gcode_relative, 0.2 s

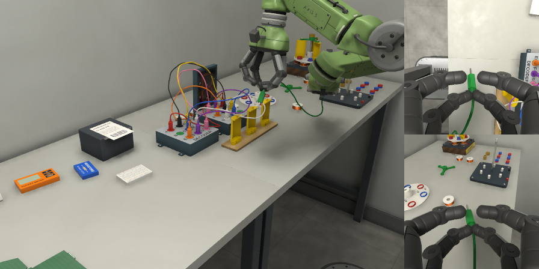R 337 -162 149, 33 -81 -49, -93 -38 0, 12, tips 18 -14 131, 18 14 130, -18 6 145, -18 -6 143. L 340 226 248, 0 21 -98, 100 0 0, 12, tips 18 14 131, 18 -14 130, -18 -5 143, -18 8 145. Base. Camera -140 1025 560, 58 -69 -43, -76 -65 0

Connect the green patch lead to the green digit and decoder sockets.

T1 G91 G1 X3.3 Y-4.5 Z9.9 A3.9 B0.1 C-2.0 S11.6
T2 G91 G1 X9.0 Y-0.4 Z-0.7 A-0.7 B0.2 C0.5 S12.0
